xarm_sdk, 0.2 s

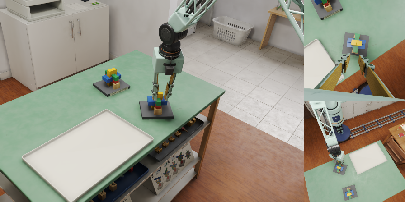R 857 -179 149, 12 -10 -99, -66 -75 -1, 38. Camera 215 751 890, 49 -66 -57, -76 -64 9
arm.set_servo_cartesian([857.3, -179.4, 148.9, -179.6, -8.7, -41.5])
arm.set_gripper_position(181)

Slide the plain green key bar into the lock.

arm.set_servo_cartesian([843.1, -166.8, 181.8, -180.0, -8.1, -41.4])
